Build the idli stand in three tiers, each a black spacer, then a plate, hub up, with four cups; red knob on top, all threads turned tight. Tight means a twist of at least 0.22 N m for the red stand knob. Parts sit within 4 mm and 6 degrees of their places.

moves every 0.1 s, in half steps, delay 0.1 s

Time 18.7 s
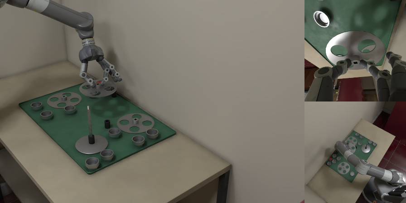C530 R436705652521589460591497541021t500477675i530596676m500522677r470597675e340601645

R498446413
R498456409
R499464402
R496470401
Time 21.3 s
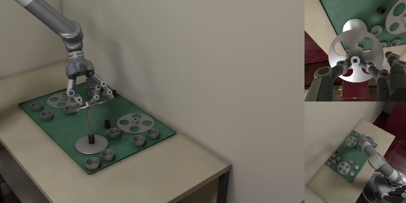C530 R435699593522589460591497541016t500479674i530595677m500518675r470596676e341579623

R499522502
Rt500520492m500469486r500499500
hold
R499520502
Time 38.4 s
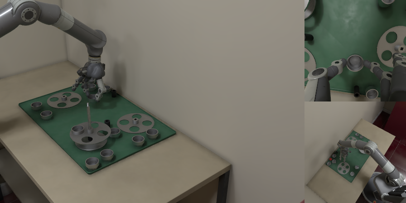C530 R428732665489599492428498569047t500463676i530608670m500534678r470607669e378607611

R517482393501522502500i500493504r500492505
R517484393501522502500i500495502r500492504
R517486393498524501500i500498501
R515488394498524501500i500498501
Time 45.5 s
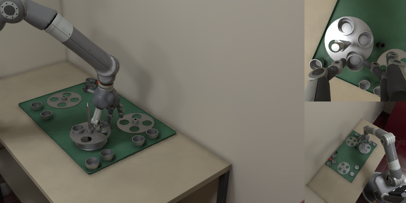C530 R448728596489599509546497589047t500463675i530602674m500534678r470595676e381596578

R494510495
hold
hold
R501502502
R501506502
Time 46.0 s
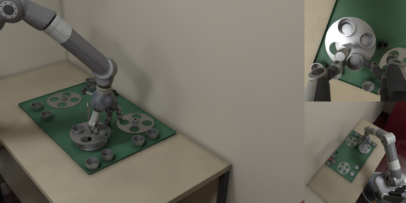C530 R448729596489599509548497588047t500463675i530602674m500534678r470595676e381597578

R501514502
R500520500499500498500
R500518500
R500512500
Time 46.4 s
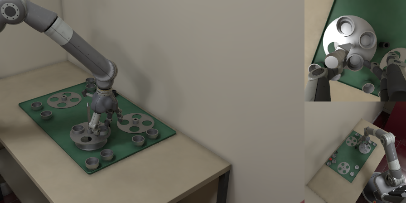C530 R448733596489599509548497588047t500463675i530602674m500534678r470595676e382598578

R500506500
hold
hold
R500502500t500508499i500503498m500488498r500499500
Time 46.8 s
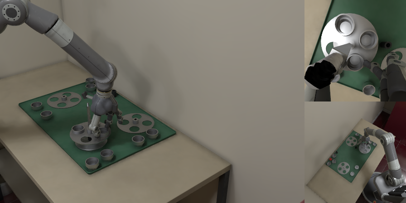C530 R448734596490599509548497588047t500463675i530602674m500534678r470595676e383599578

Rt500499500i500501500m500499500r500501500
R500502500t500498500m500501500r500501500
R500500500500502500500t500497500m500502500
R507488494500508500500t500497500m500503500r500499500
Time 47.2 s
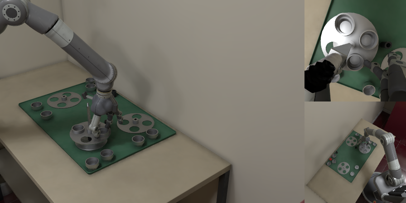C530 R448734596490599509548497588052t500461676i530602674m500536678r470596676e383599578

R515476487499516498500t500493500i500507496m500508500r500507496
R527480480497526497500i500513491r500517490
R534490475497532497500i500511492r500517490
R538500472497536497500t500498500i500510492r500516489
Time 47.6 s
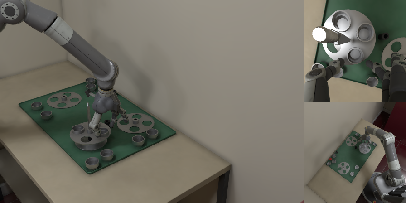C530 R453730592493599509563498578064t500455676i530612667m500543678r470610668e382599578

R537506468496536495500i500511491r500513490
R529508464496536495500i500510492r500510492
R519508459495536497500r500507495
R506506455495536497500i500503497
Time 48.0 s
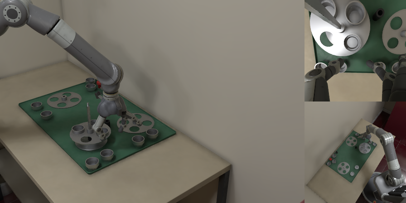C530 R460732584498600507582498557065t500455676i530623658m500543678r470623658e384601578

R493508454495536497500
R483508455495536497500i500501499
R479508458495534497500
R481512462495532497500e493490512
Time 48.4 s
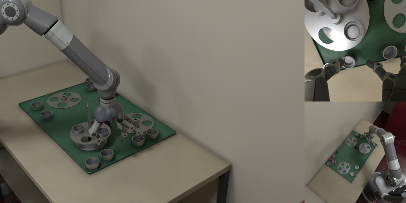C530 R457734574501600504595498532065t500455676i530625657m500543678r470624657e383599578

R483516470495530497500
R488518481496522499500
R492518488498512501500
R496512493
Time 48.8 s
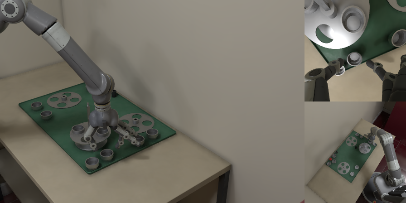C530 R454737569502600501599498516065t500455676i530625657m500543678r470624657e383599580

hold
hold
hold
hold
R500512500t500505500m500495500
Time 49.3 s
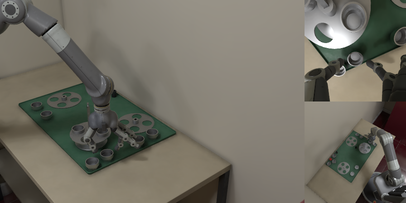C530 R454738569502600501599498515065t500455676i530625657m500543678r470624657e383600580

R500524500
R500526500t500505500m500495500
R502518499t500505500m500495500
Rt500505500m500495500
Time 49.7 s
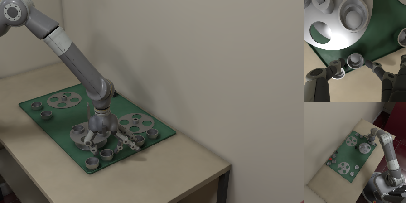C530 R454742569502600501599498515056t500459676i530625657m500539678r470624657e385603580

R500502500t500505500m500495500
Rt500500501m500499500
R500496500500502500500t500504499i500498502m500491498r500499501
R499474502500506500500t500510498i500493506m500483496r500495504
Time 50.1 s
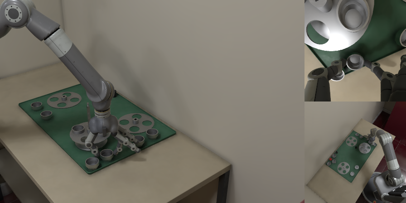C530 R454743569502600501599498515051t500461676i530625657m500536678r470624657e385603580

R493450506500512500500t500515496i500493506m500477493r500491507
R479432514500518500500t500515496i500492506r500492506
R464430525500526500500t500516496i500492506m500478494r500492506
R445450539498530501500i500492506r500492505
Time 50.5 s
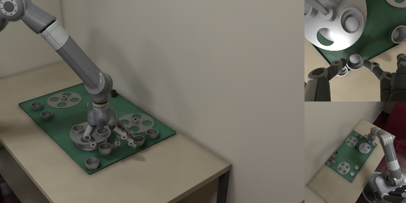C530 R451732571503600501600497504047t500463676i530616664m500533678r470616664e378592583

R429476550499530502500i500492505r500492505
R428496552501526502500i500492505r500492505
R438506545500522500500i500492505r500492505
R455512532500516500500i500492505r500492505
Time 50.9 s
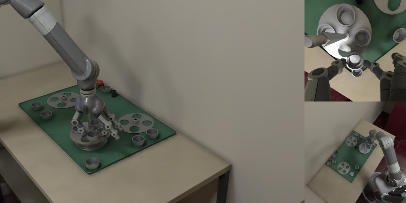C530 R437727581503600500598497483047t500463676i530607670m500534678r470606670e368584592

R472512519501510502500i500492504r500491504
R488508508
Ri500496502r500495502
Ri500496501
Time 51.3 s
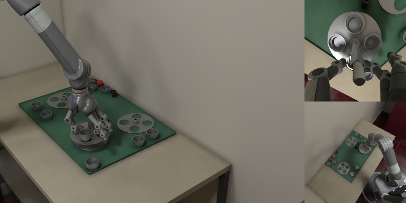C530 R431729585502600500597498476047t500463676i530598675m500534678r470596675e367584593

hold
R500500500
hold
R501502502498500501500
R501510502
R501518502
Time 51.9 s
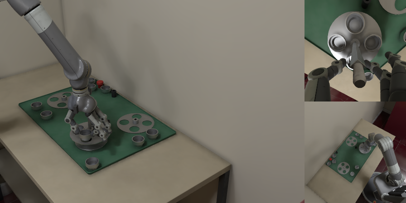C530 R432730585502600499597498476047t500463676i530594676m500534678r470595676e368585594

R500520500
R502514499
R502506499
R500502500
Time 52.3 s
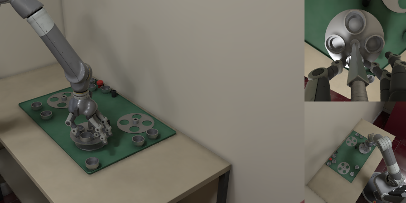C530 R432733585502600499597498476047t500463676i530594676m500534678r470595676e370587594

hold
hold
hold
R500502500t500508498m500489497
Rt500499500m500499500
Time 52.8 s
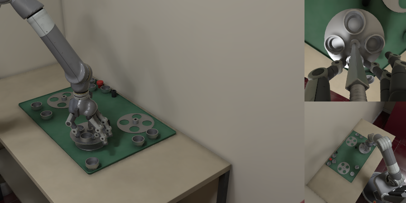C530 R432733585502600499597498476047t500463676i530594676m500534678r470595676e370587594

Rt500498500m500501500
R501496502t500497500m500502500
R503478512t500497500m500503500
R509458524t500495500i500509496m500506500r500508496
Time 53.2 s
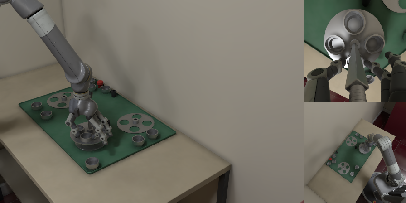C530 R432732586502600499597498476053t500460676i530594676m500536678r470595676e369586595

R521454550t500496500i500519490r500519490
R530462573i500518490r500520488
R533476584494492502500i500516490r500518488
R533486584490484501500i500512491r500512490
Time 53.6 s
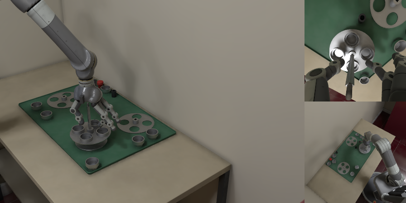C530 R438723600502600498598498479061t500457676i530613666m500541678r470615664e366586602

R528496575485478500500i500510492r500508493
R525502566481474499500i500507494r500505496
R523506564481470499500
R522512562480470497500r500501499
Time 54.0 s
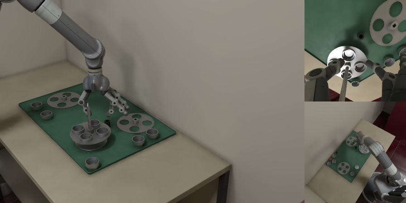C530 R444723616503599485600497498062t500456676i530623658m500541678r470625657e365593615

R521522556480470497500
R517532551480472495500
R514540540482474495500
R508544527486476494500
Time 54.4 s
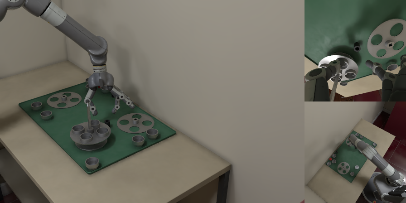C530 R448730626510596472598496520062t500456676i530624657m500541678r470624657e365603627

R506540513491484496500
R502532506495492497500
R501518502
hold
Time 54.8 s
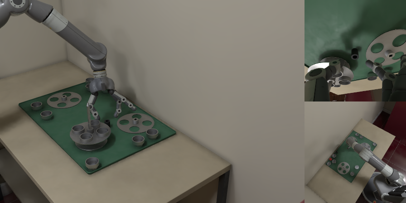C530 R449737628514594468596495528062t500456676i530624657m500541678r470624657e365609631

R499500498
hold
Rt500504500m500496500
R500506500t500505500m500495500
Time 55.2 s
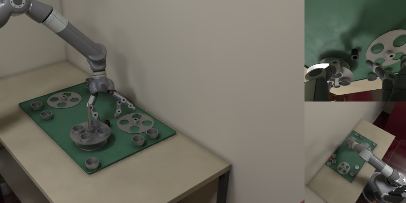C530 R449737628514594469596495528061t500457676i530624657m500541678r470624657e365609631

R500512500m500495500
R500516500t500505500m500495500
R500518500t500505500m500495500
R500516500t500505500m500495500
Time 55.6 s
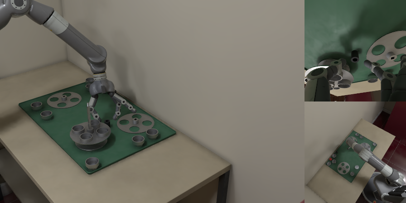C530 R449740628514594469596495528049t500462676i530624657m500535678r470624657e366611632

R500516500t500505500m500495500
R500514500t500505500m500495500
R500512500t500505500m500495500
R500508500t500505500m500495500
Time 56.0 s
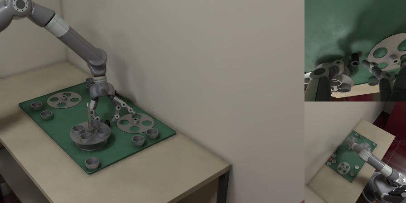C530 R448743628514594469596495528037t500468676i530624657m500529678r470624657e367613632

Rt500505500m500495500
Rt500505500m500495500
R500500500t500504500m500495500
Rt500504500m500495500
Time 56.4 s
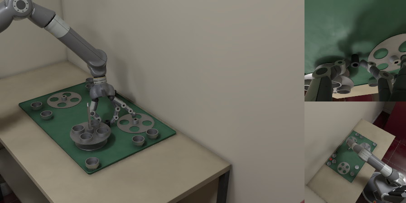C530 R448744628514594469596495528026t500473676i530624657m500523678r470624657e367613632

Rt500504500m500495500
Rt500504500m500495500
Rt500502499m500495498
Rt500508497i500495504m500486494r500496504
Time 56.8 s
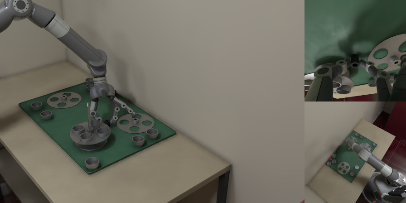C530 R448744629514594469596495528021t500476676i530624657m500520679r470624657e367613632

R499496498t500515494i500493506m500477489r500493506
R499472498500498500500t500517493i500492506m500476489r500492506
R499442498500494500500t500517494i500492506m500476490r500492506
R496416495500492500500t500516494i500492506r500492506e471444488
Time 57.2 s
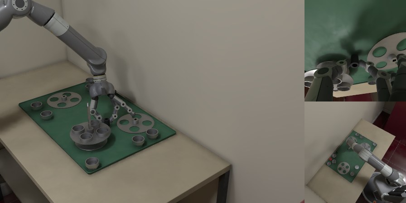C530 R449738628515594469595494530018t500477675i530616664m500518677r470616664e365609631

R495400491500490500500i500492505r500492505
R492392486500488500500i500492505r500492505
R489392478498488501500i500492505r500492505
R482398466499488502500i500492505r500492505
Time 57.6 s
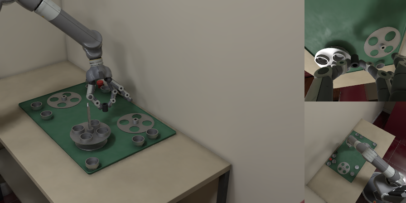C530 R447715625518594471592494538018t500477675i530606670m500518677r470606670e357592625

R476406455499488502500i500492504r500492505
R469422436498488501500i500492504r500491504
R461440424500488500500
R460458420501490502500
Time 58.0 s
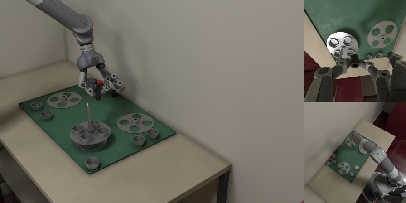C530 R440698612521594473588494547018t500477675i530597675m500518677r470596675e346576613

R464470425499492502500
R474486445498494501500
R482496466498496501500
R491500482
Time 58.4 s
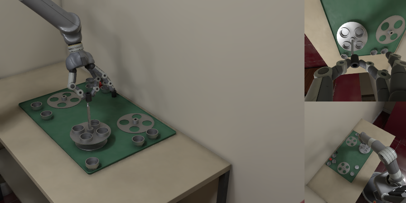C530 R434694600522594474585494552018t500477675i530596676m500518677r470595676e340569605

hold
hold
hold
R502504501501500502500
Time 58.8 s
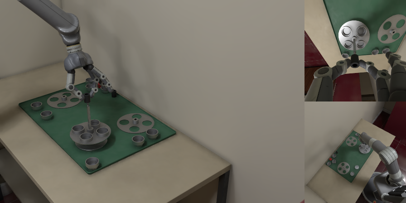C530 R434694599522594473585495552018t500477675i530596676m500518677r470595676e340569604

R504508501503500503500
R504516499
R500522500
R498524501
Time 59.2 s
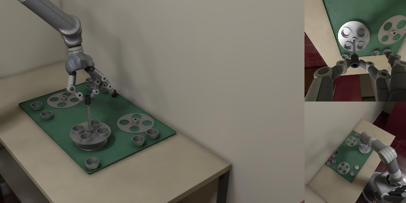C530 R434697599520595475585495552018t500477675i530596676m500518677r470595676e343571605

R500522500
R500518500
R500512500
R500506500
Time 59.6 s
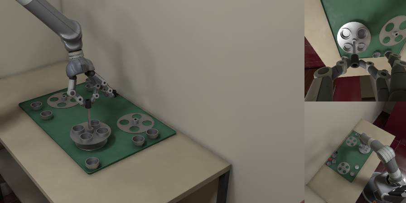C530 R434701599521594475585495552018t500477675i530596676m500518677r470595676e345572606

hold
hold
hold
R500520500
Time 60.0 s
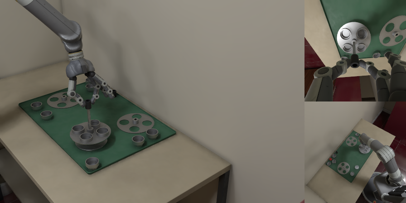C530 R434701599521595475585495552018t500477675i530596676m500518677r470595676e345572606

R499544498
R500566500
R501574502
R500576500
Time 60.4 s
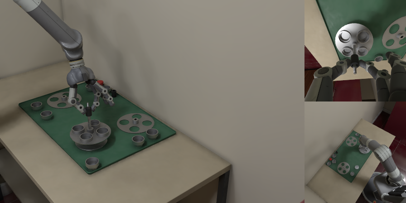C530 R434714599520594474585496552018t500477675i530596676m500518677r470595676e351578610

R500570500
R500552500
R500534500
R500516500
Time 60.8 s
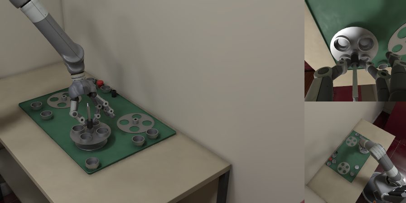C530 R434726599520594474585496552018t500477675i530596676m500518677r470595676e357585614

hold
hold
Rt500515495i500499501m500477490
Rt500507498i500499500m500489496
R500502500t500499500i500500499m500500501
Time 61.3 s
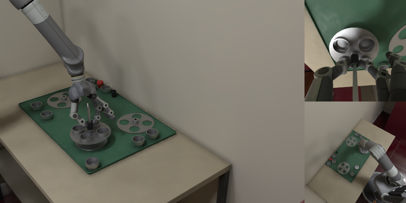C530 R434727599521594475585495552018t500477675i530595676m500518677r470595676e357585614

Rt500498500i500501500m500502500
R499500502t500497500i500501500m500503500
R489496520500496500500t500497500m500503500
R476490540500494500500t500492500i500509495m500509500r500510495
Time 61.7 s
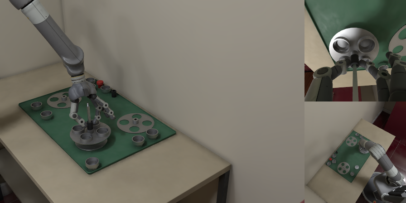C530 R434727600521594475585495552024t500474675i530596676m500521678r470595676e356584615

R463490565500488500500i500517490r500519489
R455494580498484501500t500496500i500517490r500518490e455492538
R453498589498482501500t500498500i500516489m500503500r500514491e454496543
R453504589498482501500i500512491r500510493e459500537
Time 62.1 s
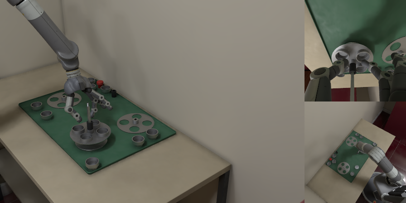C530 R425725615523594476580496560038t500468675i530612667m500529678r470613666e347583622

R452508587500482500500i500510492r500510492e462504534
R452510587500482500500
R453510589500482500500
R455512588501482502500i500502499
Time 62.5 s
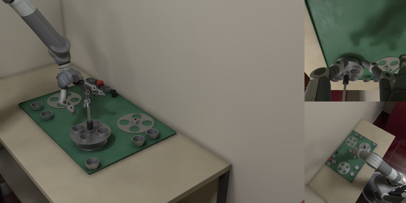C530 R415727634526594479570496571039t500467675i530623658m500530678r470623658e339584630

R454514586499482502500r500501499
R454514586498482501500
R453514589500482500500
R455516588500482500500
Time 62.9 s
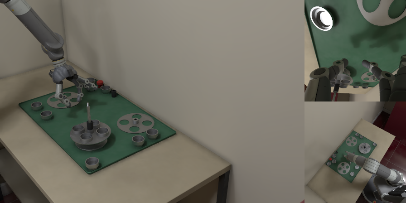C530 R405730654528594482560497580039t500467675i530625657m500530678r470624657e332587637

R456516586500480500500
R454518586500480500500
R454518586500482500500
R456520586500482500500
